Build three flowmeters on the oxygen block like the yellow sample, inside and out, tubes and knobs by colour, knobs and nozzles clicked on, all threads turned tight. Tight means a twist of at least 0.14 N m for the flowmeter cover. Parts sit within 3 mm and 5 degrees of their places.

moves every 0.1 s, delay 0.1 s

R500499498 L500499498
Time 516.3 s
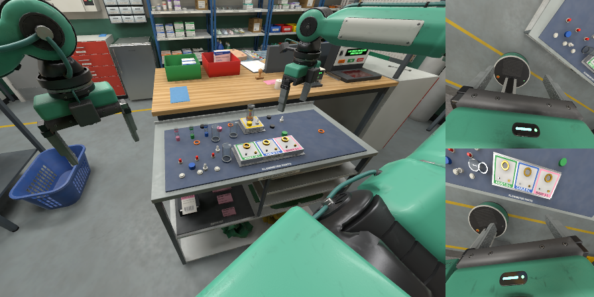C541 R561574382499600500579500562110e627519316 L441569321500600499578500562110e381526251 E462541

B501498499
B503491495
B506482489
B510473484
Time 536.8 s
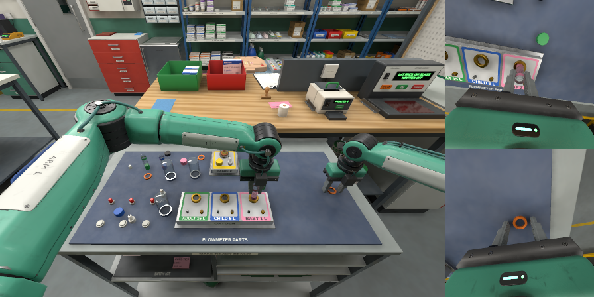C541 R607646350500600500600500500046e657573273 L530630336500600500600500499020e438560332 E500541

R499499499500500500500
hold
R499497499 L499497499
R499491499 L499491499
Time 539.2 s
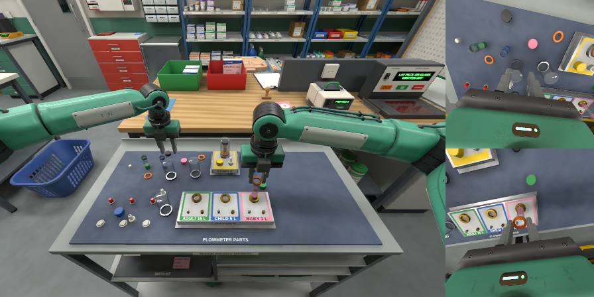C542 R530614335501600500600499500029e621565316 L450619374501600500600499499036e382557312 E500541

L474515512
L487515505
L497511501
L501505499
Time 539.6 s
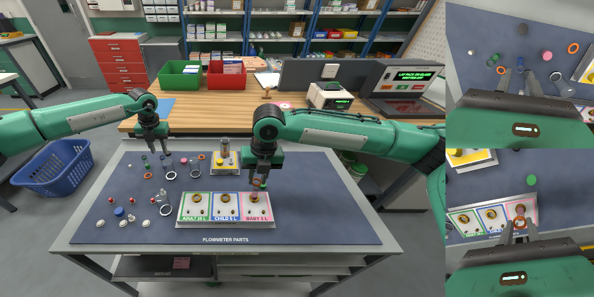C542 R530615335500600500600500500029e621566316 L440625378501600500600499499036e379560309 E500541

hold
hold
L500499499
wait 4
L501499499
R501500499 L502499499
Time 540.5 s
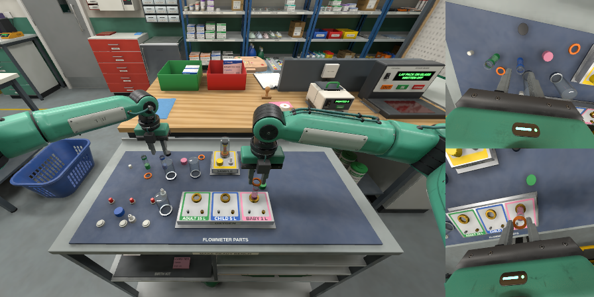C542 R530615335500600500600500500029e621566316 L440626378500600500600500499036e379561309 E500541

hold
hold
R501499499
hold
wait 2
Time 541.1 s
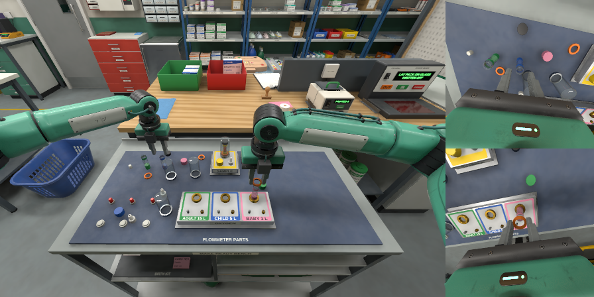C542 R531615335500600500600500500029e621566316 L441626378500600500600500499036e379561309 E500541

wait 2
R501504499 L501504499
R501508498500500501500 L501511500
R501511498 L500520500
R501513499 L500525500
R500521499 L500521499
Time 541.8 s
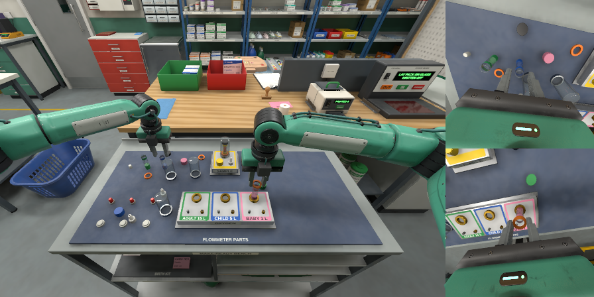C542 R531618335499600500600501500029e622568315 L441631379500600500600500499036e379563310 E500541

R500528499 L501513499
R500530499 L500505499
R501527499
R501519499
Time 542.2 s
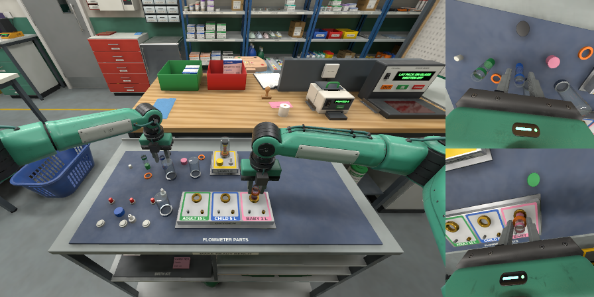C542 R531629335499600500600501500029e622574315 L441638379500600500600500499036e380566310 E500541

R500511499
R500505499
hold
hold
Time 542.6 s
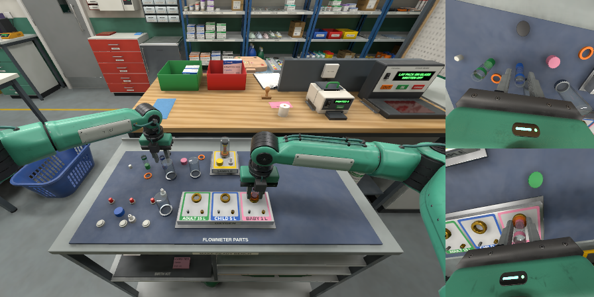C541 R531635335499600500600501500029e622577315 L441638379500600500600500499036e380566310 E500541

R500499499
L501499499
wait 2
R500499499500500500517 L500499499500500500480
L500499499
hold
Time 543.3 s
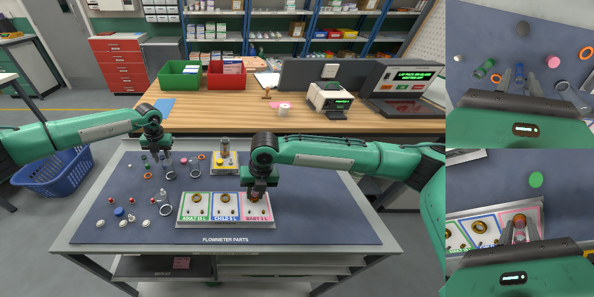C542 R531635335499600500600501500040e622577314 L441638379500600500600500499030e380566310 E500541

hold
R501497499 L500496499
R501492499 L500490499500500500495
R500483499 L501479499
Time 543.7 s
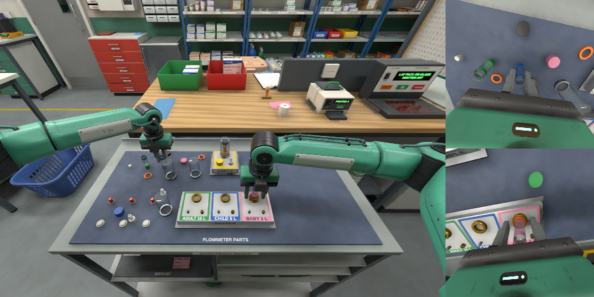C542 R531634335499600500600501500046e622576314 L441636379500600500600500499019e380565310 E500541

R500469499 L501464498
R500461499 L504454496
R501463500 L510450492
R504473505 L519454486
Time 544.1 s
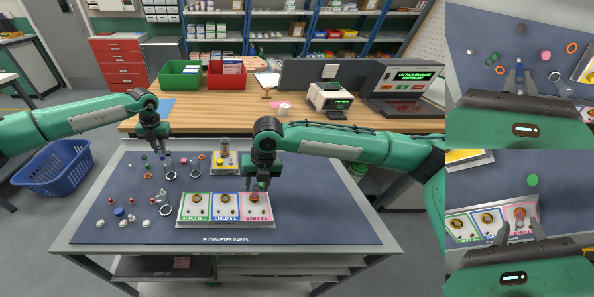C542 R531621335499600500600501500046e622572315 L442622378501600500600499500019e379561309 E500541

R509487515 L530464479
R515499527 L539476474e514485509
R520507537 L543488471
R523511542e502502498 L545497470
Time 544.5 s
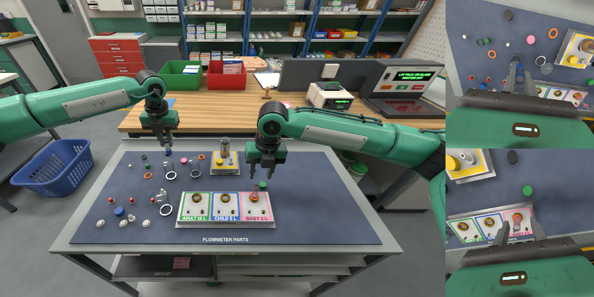C542 R535617344500600500600500500046e623569314 L455608369500600500600500500019e382553311 E500541

R523512544e501502499 L545502470500500500500
R523511545e497503502 L545505469
R523511545e494505504 L545506468
R523510544e494504504 L545505469
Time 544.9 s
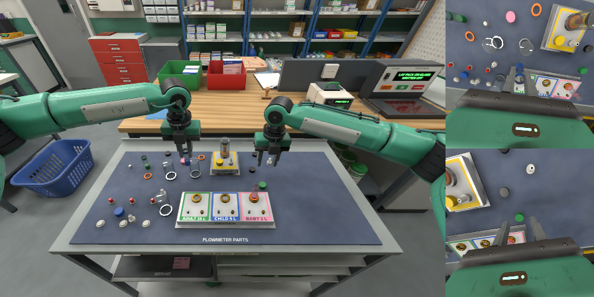C542 R545622364500600500600500500046e624570314 L475610356500600500600500500019e390551316 E500541

R523511543e491503506 L545505469
R521514539 L545506469
R515519529 L544506470
R508521517 L539509473
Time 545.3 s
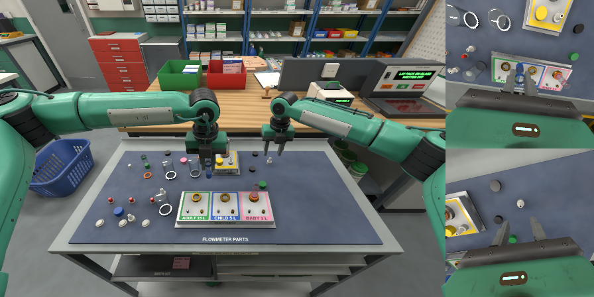C542 R554627382499600500600501500046e621571315 L494612343499600500600501500019e402551323 E500541

R503518506 L529515479
R500510501 L518519486
R499504499 L507517493
R498500499 L501511498
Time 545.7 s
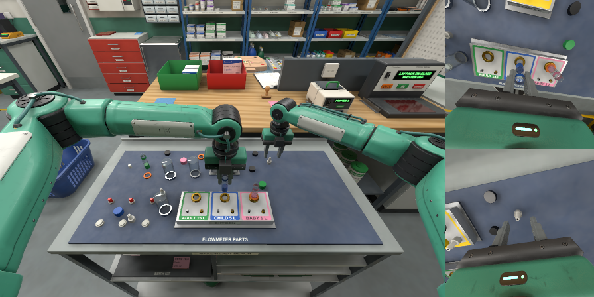C542 R555634385499600500600501500046e619574316 L505619336499600500600501500019e413554327 E500541

L499505499
hold
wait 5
R499499499 L498500499
hold
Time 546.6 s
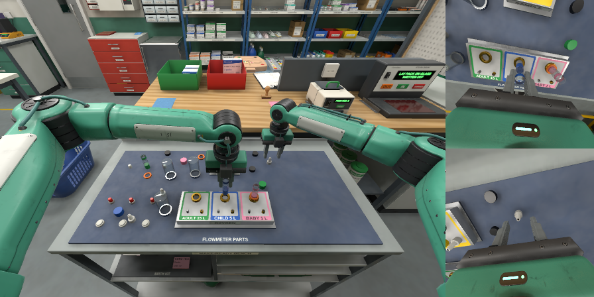C542 R555634385500600501600500500046e619575316 L506621336500600500600500500019e414556327 E500541

hold
hold
R499499499
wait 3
L499505499
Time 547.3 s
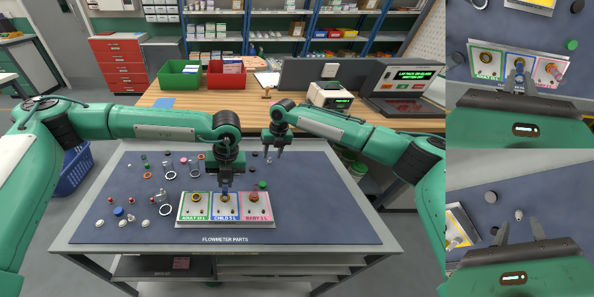C542 R555634385500600501600500500046e619575316 L505621336500600500600500500019e414556327 E500541

L500511498
L500514498
L500513499
L499511499e499504500
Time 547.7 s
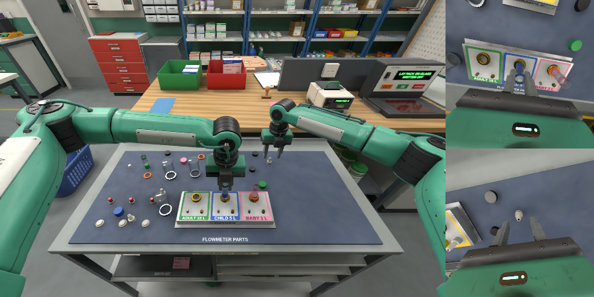C542 R555634385500600501600500500046e619575316 L505626335500600500600500500019e414558328 E500541

L499509499
hold
L500501499
hold
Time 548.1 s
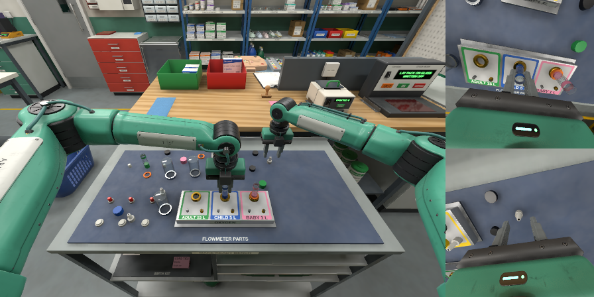C542 R555633385500600501600500500046e619574316 L505628336500600500600500500019e414559328 E500541

hold
L500500499500500499523
hold
L499499499
hold
